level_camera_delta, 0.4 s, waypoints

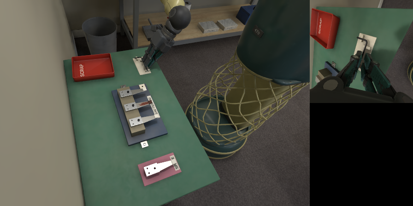R 28 569 635, -48 86 -18, 80 51 31, 10. Camera 605, 9 81 57, 99 -11 0

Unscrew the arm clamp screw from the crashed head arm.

R513456473507494493504
